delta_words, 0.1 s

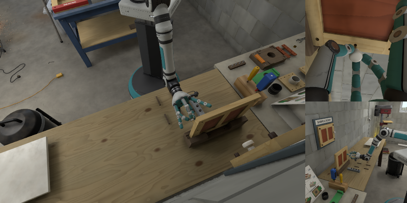R 138 734 330, 35 -1 -94, -66 -71 -24, 22, tips 0 -20 146, 99 -32 140, 11 15 146, -11 15 146, -89 -29 145. Base. Camera 906, -6 86 50, 100 7 0

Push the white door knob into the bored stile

R right 2 down 1 near 4 tipaway 0 close 14t500510495i501500500m495494496r506493495l500500500
